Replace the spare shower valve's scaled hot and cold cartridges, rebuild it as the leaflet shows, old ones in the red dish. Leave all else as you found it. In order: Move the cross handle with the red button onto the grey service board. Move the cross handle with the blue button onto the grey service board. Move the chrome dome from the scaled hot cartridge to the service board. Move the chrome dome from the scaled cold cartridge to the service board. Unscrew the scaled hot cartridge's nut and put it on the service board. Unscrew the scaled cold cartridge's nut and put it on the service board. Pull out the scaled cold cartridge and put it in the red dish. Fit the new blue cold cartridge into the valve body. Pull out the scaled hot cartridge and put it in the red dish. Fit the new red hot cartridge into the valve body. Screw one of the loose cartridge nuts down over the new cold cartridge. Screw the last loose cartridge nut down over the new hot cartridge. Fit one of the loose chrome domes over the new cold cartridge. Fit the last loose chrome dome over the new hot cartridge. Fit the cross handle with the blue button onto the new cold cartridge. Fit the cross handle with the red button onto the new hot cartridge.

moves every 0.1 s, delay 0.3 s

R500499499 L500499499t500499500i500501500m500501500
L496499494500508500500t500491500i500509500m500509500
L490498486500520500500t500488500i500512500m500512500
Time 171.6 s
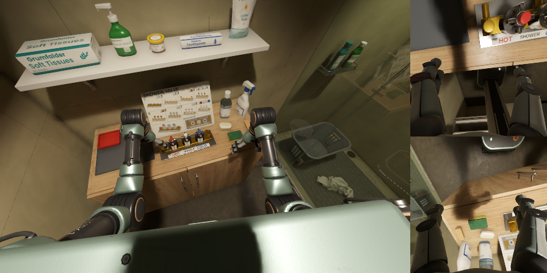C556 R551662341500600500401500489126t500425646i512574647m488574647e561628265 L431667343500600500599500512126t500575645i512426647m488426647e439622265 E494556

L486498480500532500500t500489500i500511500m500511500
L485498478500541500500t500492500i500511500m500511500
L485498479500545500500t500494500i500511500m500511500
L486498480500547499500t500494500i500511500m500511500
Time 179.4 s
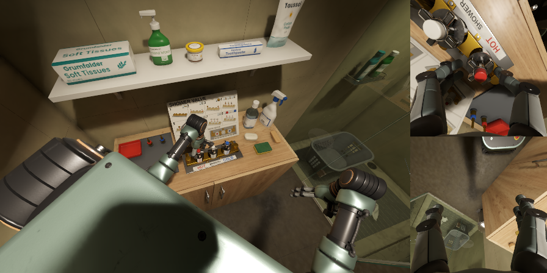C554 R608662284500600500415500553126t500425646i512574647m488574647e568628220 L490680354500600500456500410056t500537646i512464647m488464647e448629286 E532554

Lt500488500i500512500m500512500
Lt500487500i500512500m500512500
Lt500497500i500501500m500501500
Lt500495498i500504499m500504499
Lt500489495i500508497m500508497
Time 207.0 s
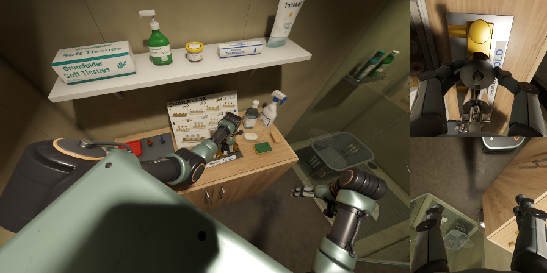C554 R607662284500600500415500553126t500425646i512574647m488574647e568628219 L530689366500600500530500405050t500534645i512467646m488467646e483615302 E532554

L498466499
L496470498
L491474496
L486481495
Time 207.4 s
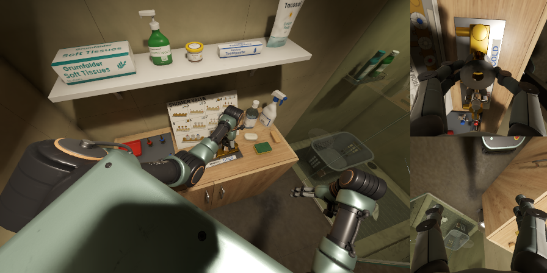C554 R607662284500600500415500553126t500425646i512574647m488574647e568628219 L530676366500600501531501405050t500534645i512467646m488466646e483616301 E532554

L480487494499499500500
L474490492499498500500
L466495489500496500500
L459498487500495500500
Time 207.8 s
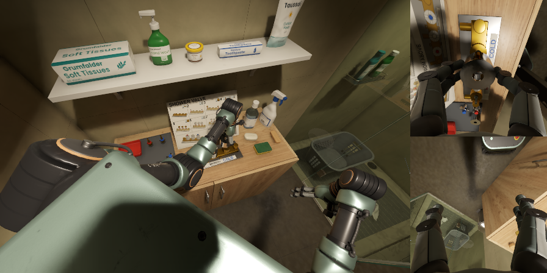C554 R607662284500600500415500553126t500425646i512574647m488574647e568628219 L525666364500600500531500405050t500534645i512467646m488466646e480619298 E532554

L452500485500494501500
L450499484500492501500
L450500483499491500500
L452500485499491500500
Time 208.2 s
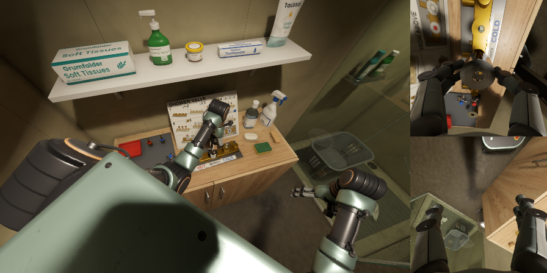C554 R607662284500600500415500553126t500425646i512574647m488574647e568628219 L508665359500600501537501407050t500534645i512467646m488467646e467625293 E532554

L454501487499492500500
L456503490500492500500
L459506493500492500500
L459507495500492500500
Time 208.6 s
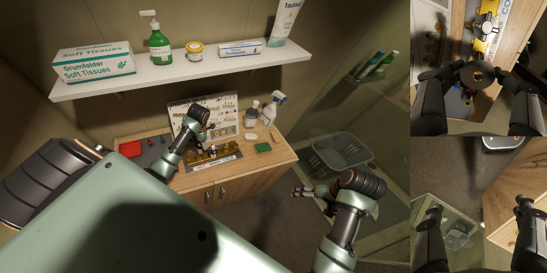C554 R607662284500600500415500553126t500425646i512574647m488574647e568628220 L488665353500600500549500413050t500534645i512467646m488467646e444628289 E532554

L460509498499492500500
L458512500499492500500
L456515502500492500500
L453517504500492500500
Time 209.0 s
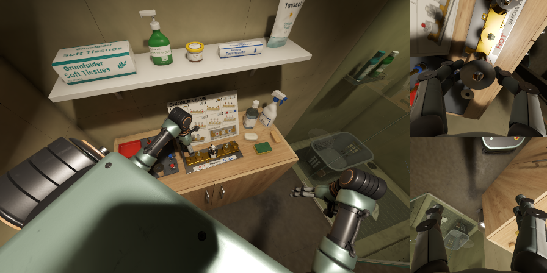C554 R608662284500600500415500553126t500425646i512574647m488574647e568628220 L472668351500600500558500418050t500534645i512467646m488467646e427625289 E532554

L451518505500492500500
L452519505500492500500
L458517504500494500500
L464516503501496500500
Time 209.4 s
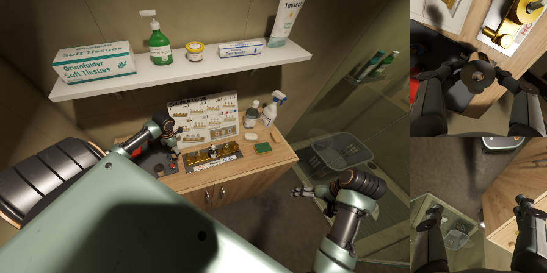C554 R608662284500600500415500553126t500425646i512574647m488574647e568628220 L453675353500600499567500426050t500534645i512467646m488466646e406613290 E532554

L472517502
L479519501
L487521500
L494521500
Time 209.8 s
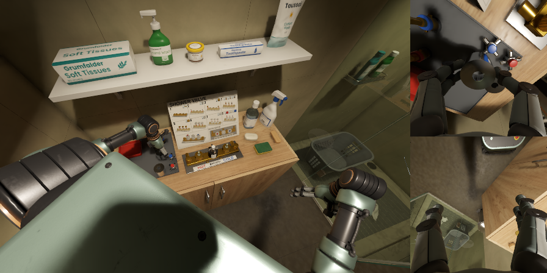C554 R608662284500600500415500553126t500425646i512574647m488574647e569628220 L434684355500600500573500432050t500534645i512467646m488467646e393601292 E532554

L499518499
L500513499t500483496i500513498m500513498
L501507498t500494499i500504499m500505499
Lt500501500i500499500m500499500
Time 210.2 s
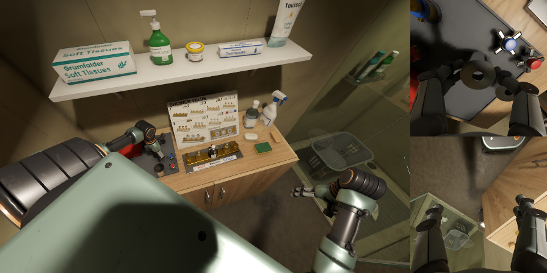C554 R608662285500600500415500553126t500425646i512574647m488574647e569628220 L431694355500600500573500432050t500534645i512467646m488466646e397606289 E532554

Lt500502500i500498500m500498500
Lt500503500i500497500m500497500
L500499499t500504500i500496500m500496500
Lt500508500i500492500m500492500
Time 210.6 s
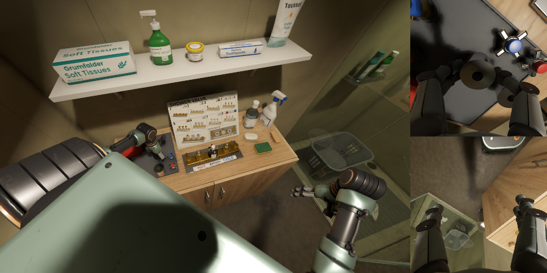C554 R608662285500600500415500553126t500425646i512574647m488574647e569628220 L431695355500600500573500432054t500535645i512465646m488464646e398607289 E532554

Li500494500m500494500
Lm500497500
hold
hold
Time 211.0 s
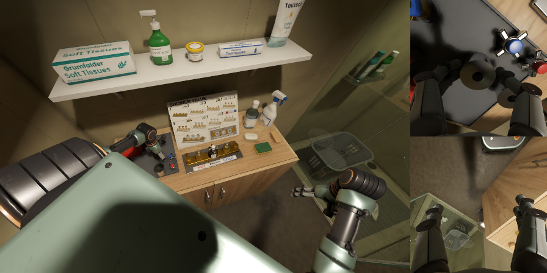C554 R608662284500600500415500553126t500425646i512574647m488574647e568628220 L431696355500600500573500432065t500541645i512460646m488459646e398607289 E532554

hold
hold
hold
L501499499
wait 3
L500489499
L501480498t500495500i500504500m500504500
L503477498i500505500m500505500
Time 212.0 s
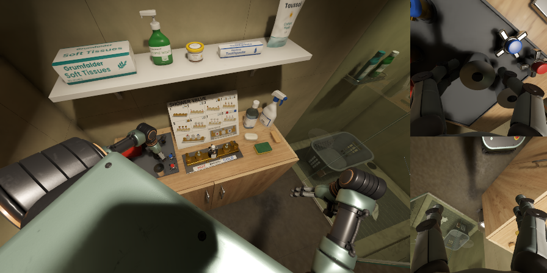C554 R608662285500600500415500553126t500425646i512574647m488574647e568628220 L431696355500600500573500432069t500544645i512458646m488457646e398607289 E532554

L507478497500501500500t500495500i500505500m500505500
L516481496500504500500t500496500i500505500m500505500
L528484495499510500500t500494500i500504500m500504500
L540485494499522500500t500498500i500502500
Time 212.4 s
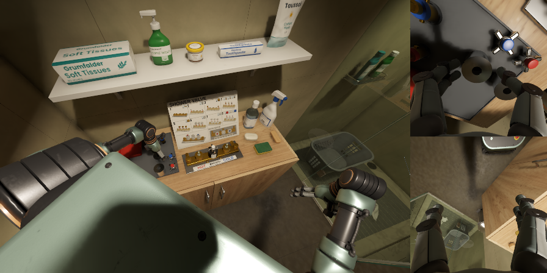C554 R608662285500600500415500553126t500425646i512574647m488574647e569628220 L431689355500600500573500432063t500541645i512460646m488460646e394603290 E532554

L546486494500533500500t500494500i500505500m500505500
L548487493501541500500t500501500i500500501m500501500
L547487493501544500500i500499500m500499500
L545488493500544500500
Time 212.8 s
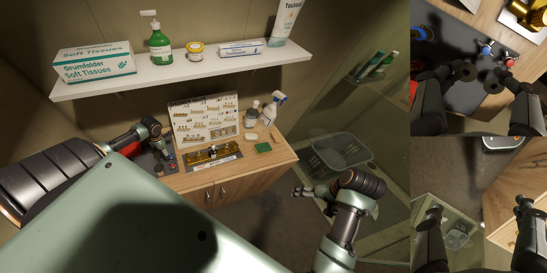C554 R608662285500600500415500553126t500425646i512574647m488574647e569628220 L445682353500600500555500417053t500535645i512465646m488465646e401610290 E532554

L543489494500543500500m500499500
L544489496500542500500
L545490498500540500500
L541493501500533500500
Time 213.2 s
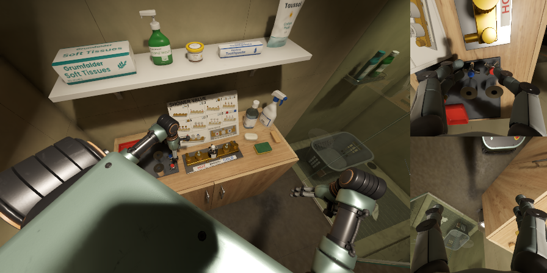C554 R608662285500600500415500553126t500425646i512574647m488574647e568628220 L462677351500600500502500400053t500536645i512465647m488465646e415620287 E532554

L535497504500524500500
L527501506500513500500
L519503505500506500500
L510502502
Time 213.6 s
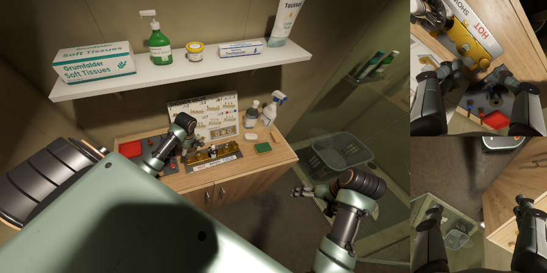C554 R608662284500600500415500553126t500425646i512574647m488574647e568628220 L481674351500600500447500415054t500536645i512465646m488465646e437628286 E532554

hold
L499499499
hold
hold
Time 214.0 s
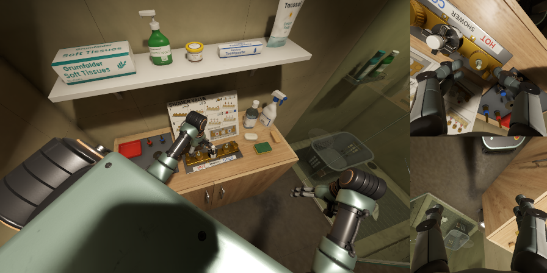C554 R607662284500600500415500553126t500425646i512574647m488574647e568628219 L490675353500600499437500423054t500536645i512465646m488465646e448629287 E532554

hold
L499500500
hold
hold
L499499499
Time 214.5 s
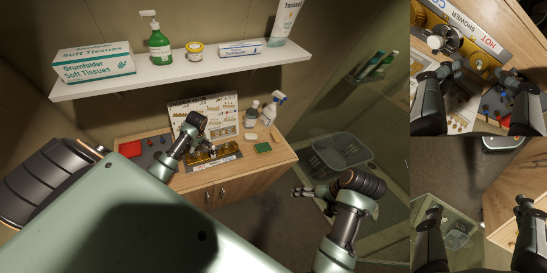C554 R607662284500600500415500553126t500425646i512574647m488574647e568628220 L490675353500600500437500422054t500536645i512465646m488465646e448629287 E532554

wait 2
L499508499
L499518499
L499524499
L500524499
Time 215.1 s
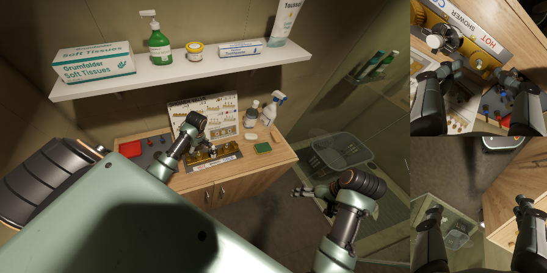C554 R608662284500600500415500553126t500425646i512574647m488574647e568628220 L490676353500600500437500422054t500536645i512465646m488465646e447629287 E532554

L500520499
L500513499
L500506499
hold
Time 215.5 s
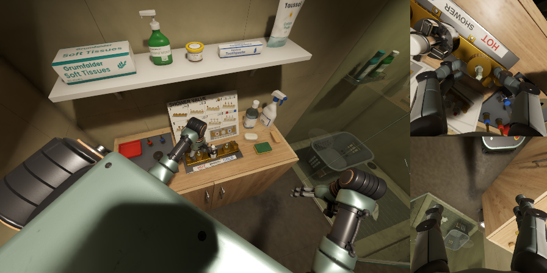C554 R608662284500600500415500553126t500425646i512574647m488574647e568628220 L490686353500600499437499422054t500536645i512465646m488465646e448629286 E532554

L499499499
Lt500496500i500504500m500504500
Lt500493500i500507500m500507500
Lt500494500i500504500m500504500
Lt500498500i500502500m500502500
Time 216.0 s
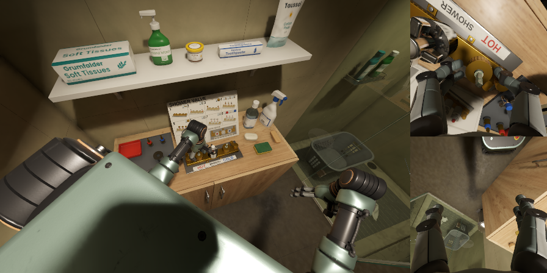C554 R607662284500600500415500553126t500425646i512574647m488574647e568628220 L490688353500600500437500422054t500536645i512465646m488465646e448629285 E532554

Lt500501500i500505500m500505500
hold
Li500505500m500501500
Lt500493499i500503499m500504499
Lt500484496i500508497m500510497
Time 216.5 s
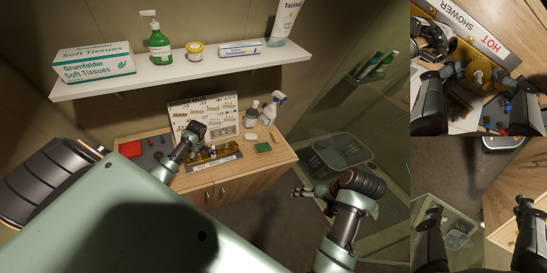C554 R608662284500600500415500553126t500425646i512574647m488574647e568628220 L490688353500600500437500422043t500532645i512472647m488472647e448629285 E532554

Lt500476493i500514496m500516496
Lt500478493i500515496m500516495
Lt500478493i500516496m500517495
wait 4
L500498500
hold
hold
L500498500500477500500
L500498500500453500500
L500498500500443500500
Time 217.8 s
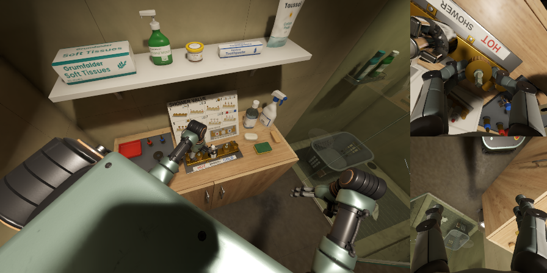C554 R608662284500600500415500553126t500425646i512574647m488574647e568628220 L490688353500600500437500422039t500530645i512474646m488473646e448629285 E532554

L500498500500442500500
L500498500500442500500
L500498500500442500500
L500498500500442500500
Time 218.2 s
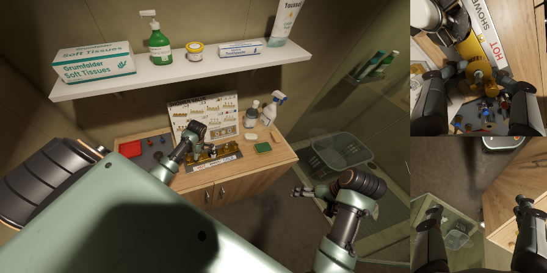C554 R608662284500600500415500553126t500425646i512574647m488574647e568628220 L490688353500600500486500401039t500530645i512474646m488473646e448629285 E532554

L500498499500443500500t500479494i500515496
L500498499500443500500t500490497i500507498m500508498
L500498499500443500500t500501500i500501500m500500501
L500498499500455500500t500502500i500499500m500499500
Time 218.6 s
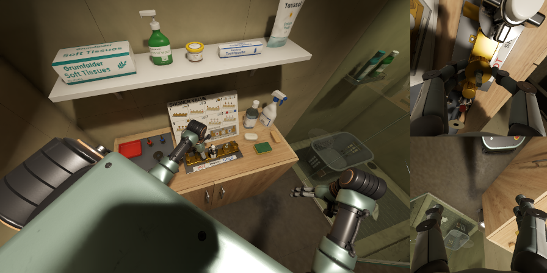C554 R608662284500600500415500553126t500425646i512574647m488574647e568628220 L490688353500600500566500425039t500530645i512474646m488473646e448629285 E532554

L500498499500477500500t500502500i500498500m500499500
L500499498500506500500m500500499
L500499498500534500500
L499499499500551500500t500499500
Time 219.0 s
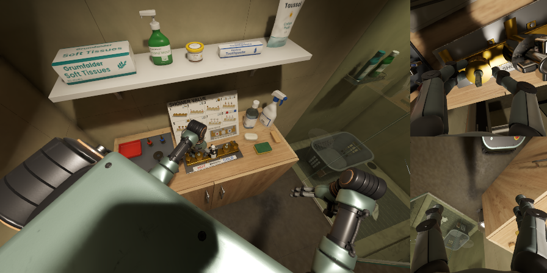C554 R608662284500600500415500553126t500425646i512574647m488574647e568628220 L490688354500600500600500492042t500531645i512473647m488471647e448629285 E532554

L499499500500558500500
L499500499500557500500
L499500499500557500500
L499499499500558500500
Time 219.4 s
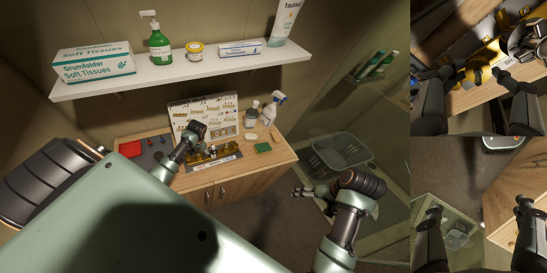C554 R608662284500600500415500553126t500425646i512574647m488574647e568628220 L490688353500600500589500455044t500532645i512471646m488470646e448629285 E532554

L499499499501558500500
L499499499501557500500
L499499499500557500500t500498500
L499499500500553500500t500500501i500504500m500504500
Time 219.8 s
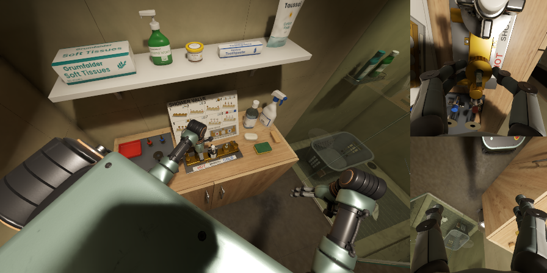C554 R607662284500600500415500553126t500425646i512574647m488574647e568628220 L489688353500600500525500403044t500532645i512471646m488471646e448629285 E532554

L499499500500533500500t500501500
L499499500500513500500i500504500m500504500
Lt500491498i500504499
Lt500481495i500510497m500509497
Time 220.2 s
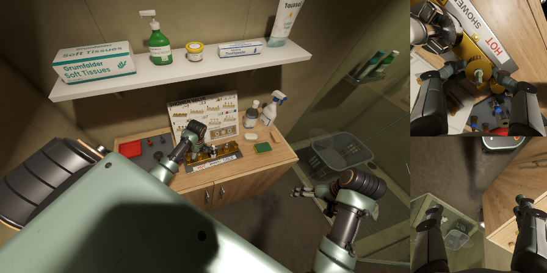C554 R608662284500600500415500553126t500425646i512574647m488574647e568628220 L489688353500600500446500416043t500532646i512471646m488471646e448629285 E532554

L500499498t500475493i500515496m500514496
L500499499500496500500t500478493i500516495
L501499499500476500500t500478493i500518495m500516496
L501499499500455500500
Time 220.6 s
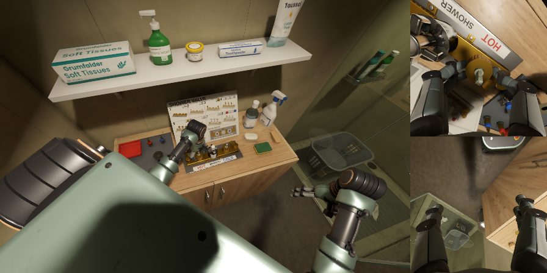C554 R607662284500600500415500553126t500425646i512574647m488574647e568628220 L489688353500600500437500423040t500531645i512473646m488473646e448629285 E532554

L501499499500444500500
L500499500500443500500
L500499500500443500500
L501499500500442500500
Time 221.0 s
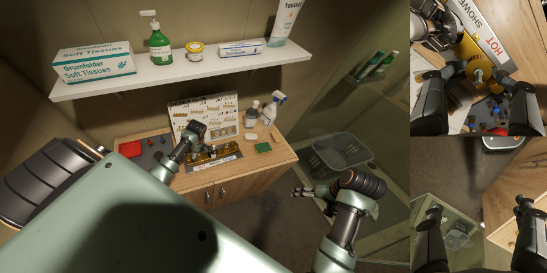C554 R608662284500600500415500553126t500425646i512574647m488574647e568628220 L489688353500600500466500406039t500530645i512473646m488474646e448629285 E532554

L501499500500441500500
L500499501500441500500i500516496m500515496
L500499501500442500500t500490497i500508498m500507498
L500499501501443500500t500501500i500500501m500500501
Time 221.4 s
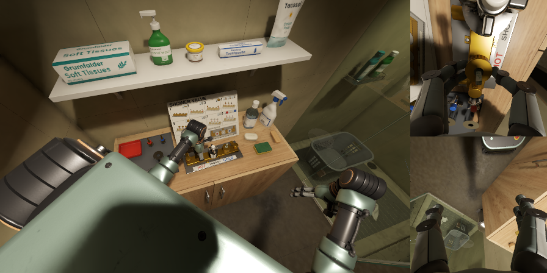C554 R608662285500600500415500553126t500425646i512574647m488574647e568628220 L489688353500600500547500412039t500530645i512473646m488474646e448629285 E532554

L500499501501455500500t500501500i500498500m500498500
L499499501500476500500t500502500i500498500m500498500
L499499499500507500500t500501500
L499499499500535500500
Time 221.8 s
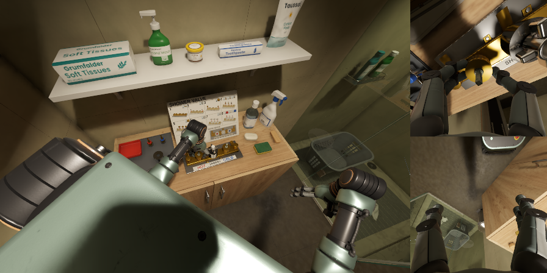C554 R608662285500600500415500553126t500425646i512574647m488574647e568628220 L489688353500600500597500477041t500531645i512473647m488473646e448629285 E532554

L500499498500552500500
L499499499500557500500
L499499499500557500500
L499499500500557500500t500499500i500498500m500499500
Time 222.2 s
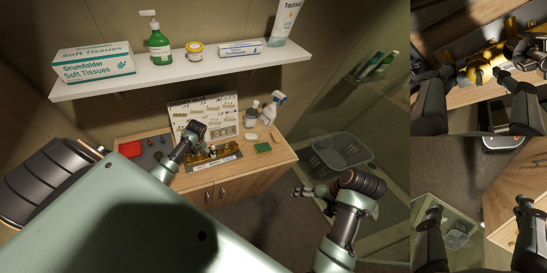C554 R607662284500600500415500553126t500425646i512574647m488574647e568628219 L489688353500600500597500475045t500533645i512471647m488471647e448629285 E532554

L500499500500557500500
L500499499500558499500i500499500
L499499499500557499500t500498500
L499499499501557500500
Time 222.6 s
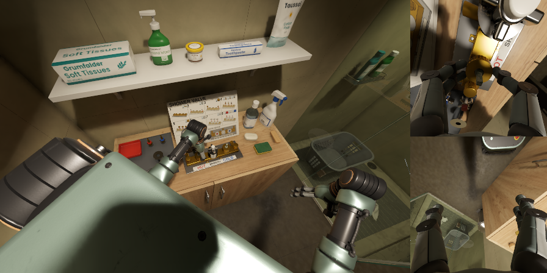C554 R607662284500600500415500553126t500425646i512574647m488574647e568628220 L489688353500600500546500411045t500533645i512471647m488471647e448629285 E532554

L500499499501553500500t500499500i500504500m500504500
L500499499500533500500t500499500i500505500m500505500
L499499500500513500500t500501500i500505500m500505500
Lt500492498i500504499m500504499
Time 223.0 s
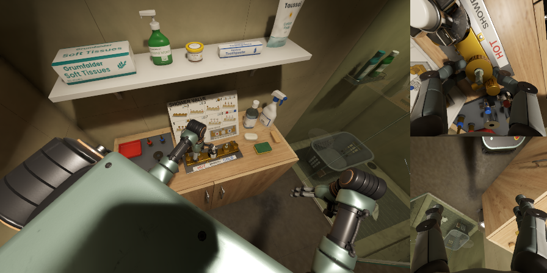C554 R608662284500600500415500553126t500425646i512574647m488574647e568628220 L489688353500600500454500411045t500532645i512470647m488470647e448629285 E532554

Lt500483495i500510497m500509497
Lt500476492i500515495m500514495
L500499499500496500500t500478493
L500499499500477500500t500478493i500517495m500516495
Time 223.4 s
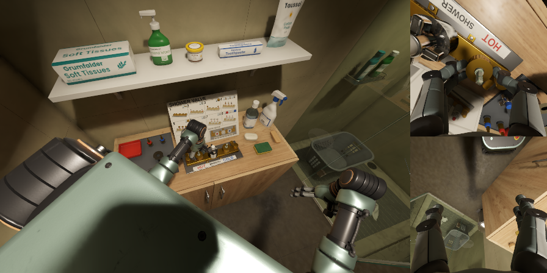C554 R607662284500600500415500553126t500425646i512574647m488574647e568628219 L489688353500600500437500422041t500531645i512473647m488474646e448629285 E532554

L500498499500455500500m500515496
L500498499500445500500
L500498500500442500500
L500498500500443500500
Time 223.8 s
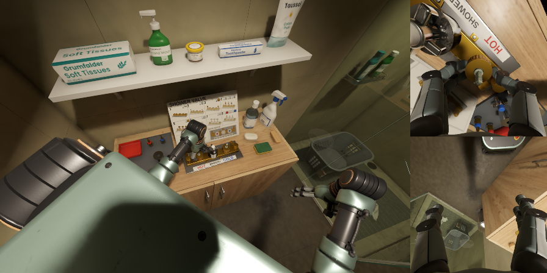C554 R608662284500600500415500553126t500425646i512574647m488574647e568628220 L489688353500600500456500410039t500529645i512473646m488474646e448629285 E532554

L500498500500443500500
L500498500500443500500
L500498500500442500500t500479494i500515496
L500498501500443500500t500490498i500507499m500507499
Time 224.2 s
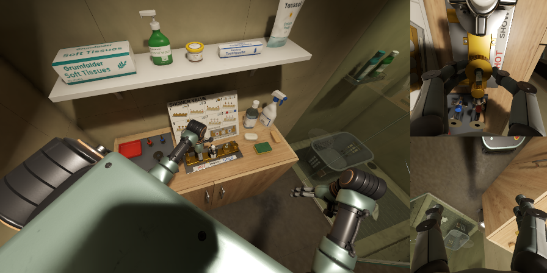C554 R608662284500600500415500553126t500425646i512574647m488574647e568628220 L489688353500600500538500408039t500530645i512474646m488474646e448629285 E532554

L500498501500442500500t500501500i500500501m500500501
L500499501501455500500t500501500i500498500m500499500
L499499501501477500500t500501500m500499500
Lm500500499
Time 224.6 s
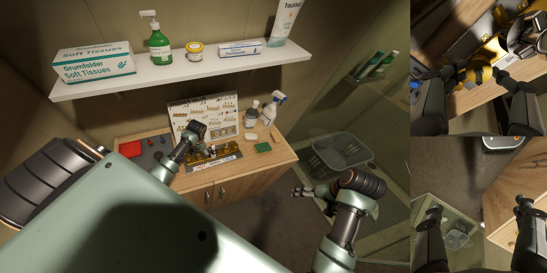C554 R608662285500600500415500553126t500425646i512574647m488574647e568628220 L489688353500600499595500468040t500530645i512473646m488474646e448629285 E532554

hold
hold
Lt500500499
hold
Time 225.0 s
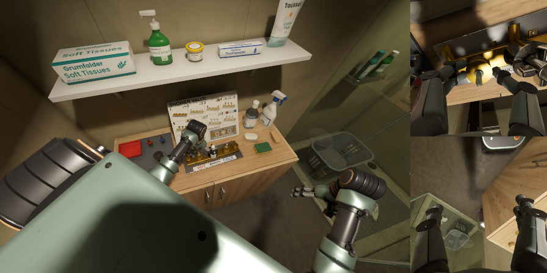C554 R607662284500600500415500553126t500425646i512574647m488574647e568628220 L489688354500600500600500498044t500532645i512471646m488471646e448629285 E532554

L499500498
Lt500499500
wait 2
L500499499500523500500t500498500
L500499499500547500500
L500499499500557500500
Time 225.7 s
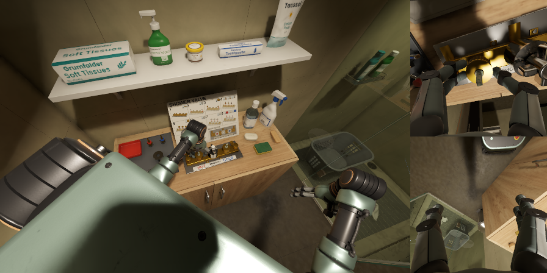C554 R607662284500600500415500553126t500425646i512574647m488574647e568628220 L489688353500600500600500498044t500533645i512471646m488472646e448629285 E532554

L499499499500558500500
L499499499500557500500
L500499499500557500500
L500499499500558500500
